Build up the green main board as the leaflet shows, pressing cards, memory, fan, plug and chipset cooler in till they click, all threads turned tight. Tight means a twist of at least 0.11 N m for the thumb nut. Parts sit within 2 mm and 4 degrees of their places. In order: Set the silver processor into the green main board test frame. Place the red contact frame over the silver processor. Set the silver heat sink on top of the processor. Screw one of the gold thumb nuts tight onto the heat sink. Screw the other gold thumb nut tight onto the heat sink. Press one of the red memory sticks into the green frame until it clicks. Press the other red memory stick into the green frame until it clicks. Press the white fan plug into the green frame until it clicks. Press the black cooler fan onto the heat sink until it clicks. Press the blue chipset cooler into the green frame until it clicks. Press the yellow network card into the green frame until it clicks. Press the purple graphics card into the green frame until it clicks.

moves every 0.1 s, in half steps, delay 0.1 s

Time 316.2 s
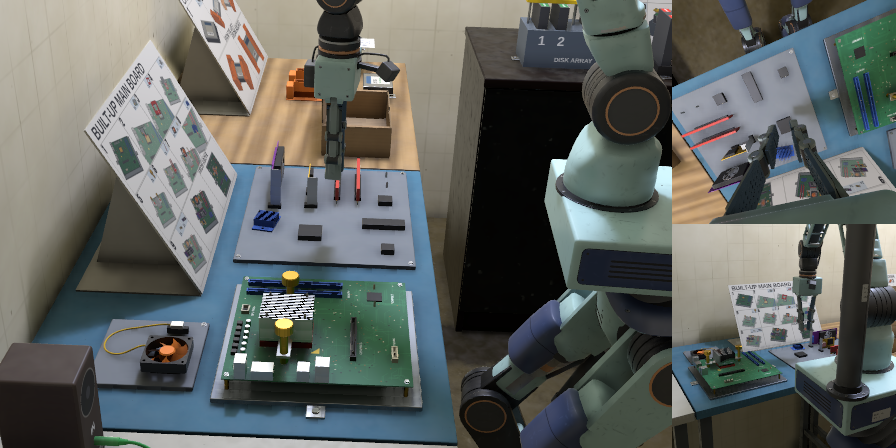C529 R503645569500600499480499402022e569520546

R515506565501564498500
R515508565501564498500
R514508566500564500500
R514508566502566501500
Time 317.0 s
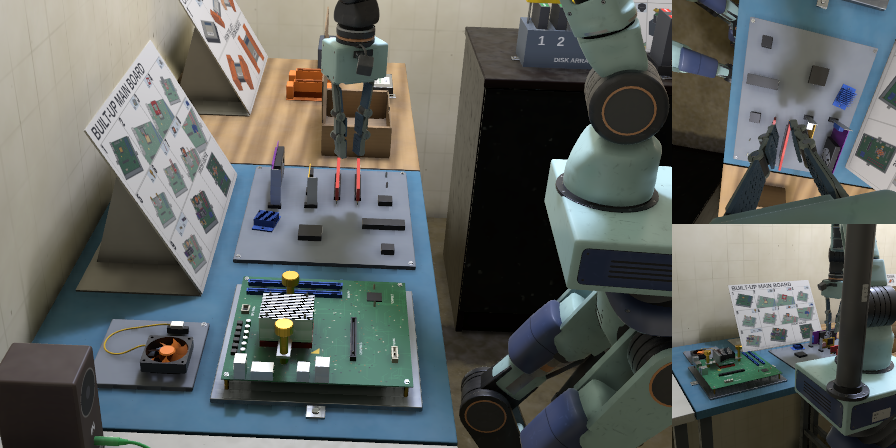C529 R510649599500600499405500468022e561524553

R518528576501560498500e460528520
R515538569502542501500
R513546557502526501500
R506542529
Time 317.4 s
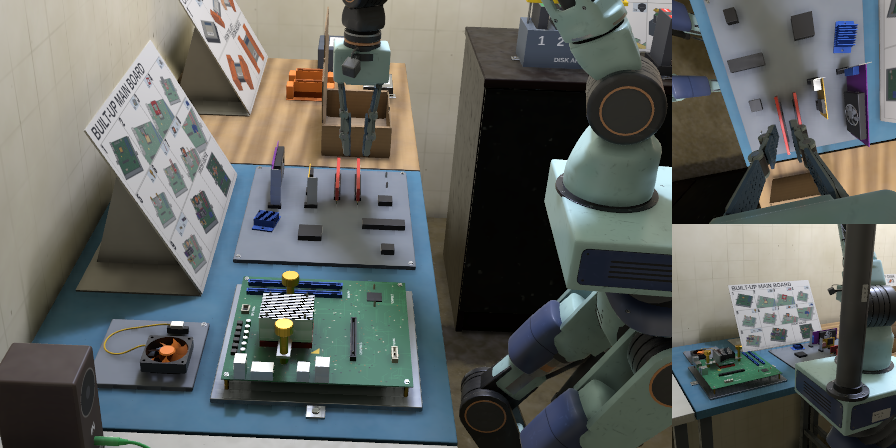C529 R514656613500600499400500499022e555529557

R501532510
R500516500
hold
hold
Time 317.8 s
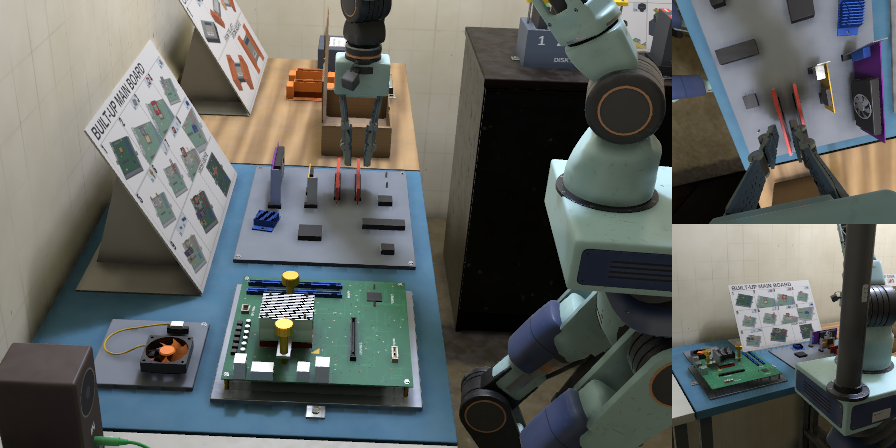C529 R514662615500600500400500502022e551532561

hold
hold
R503520502
R505538503500502500500
R505542503
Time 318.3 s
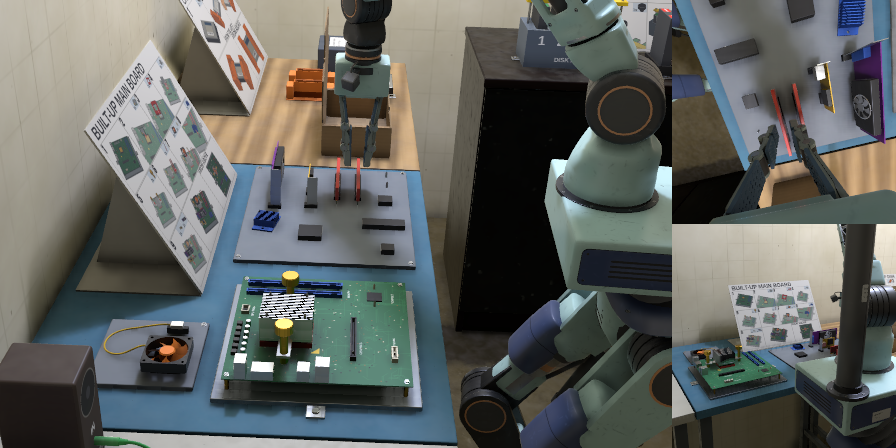C529 R515664615500600500400500502022e550534562

R502532501
R500518500
hold
hold
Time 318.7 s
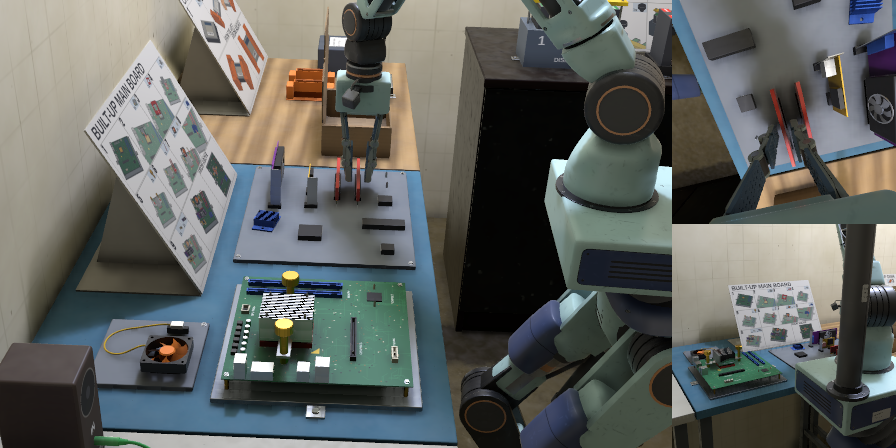C529 R515670616501600500400501503022e548536564

R500500500500500500478
R500500500
hold
hold
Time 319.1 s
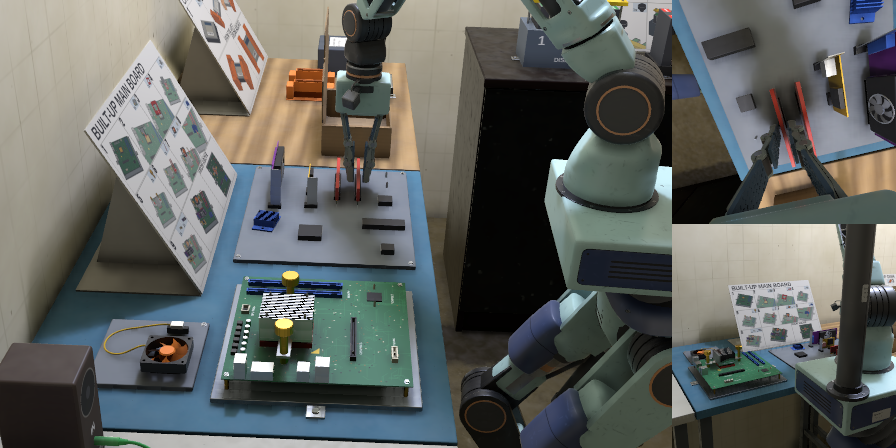C529 R515670616501600500400501503005e548536564

hold
hold
hold
hold
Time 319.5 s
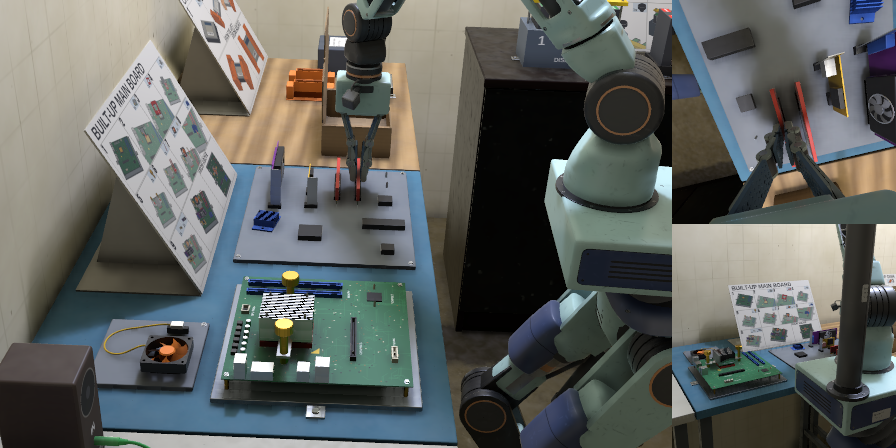C529 R515670616501600500400501503004e548536564

R500486500
R499470495500498500500
R494454475500494500500
R487446451500488500500
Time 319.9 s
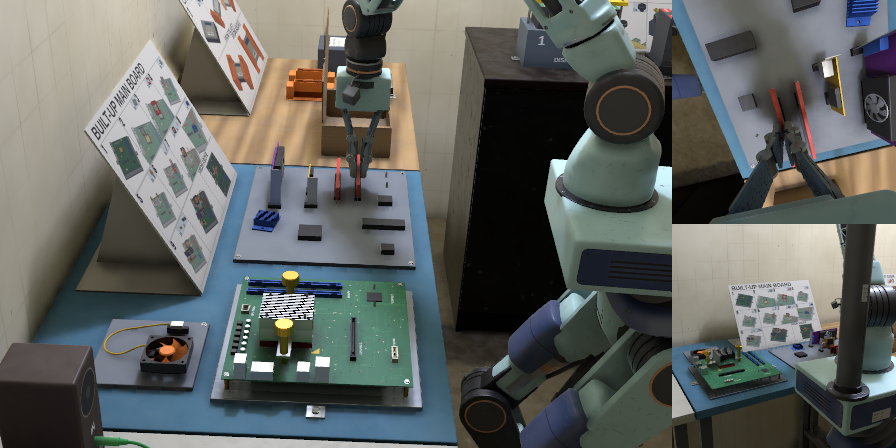C529 R515666615500600500400500501004e551533561

R482450424501474498500
R479460406501460498500
R474470399498452499500
R474476399498448499500
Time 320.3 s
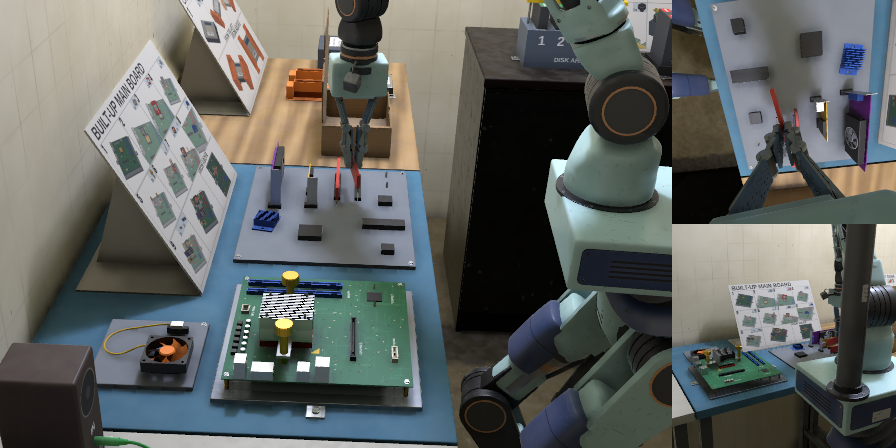C529 R511657601500600501401501483004e556527553

R475480397498446499500
R475484397500448500500
R473488396498450499500
R473490396497450501500
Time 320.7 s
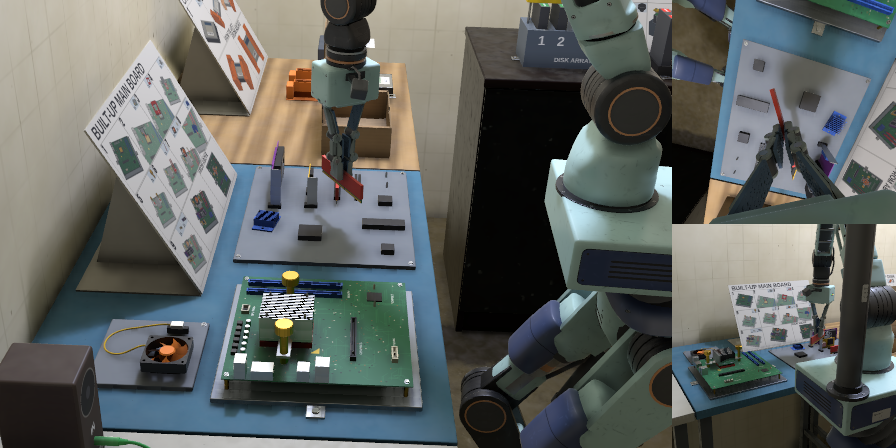C529 R506652578501600501415501447004e562523545

R473492396497448501500
R474494394499446502500
R472498395500446500500
R473500396500450500500
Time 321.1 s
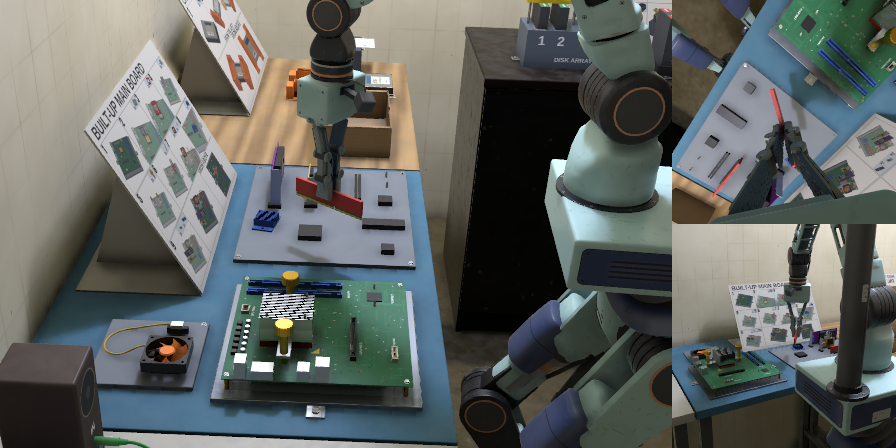C529 R499650553500600500447501415004e564522538

R473502396498450499500
R475506397497450501500
R476512400499454502500
R476518404499462502500
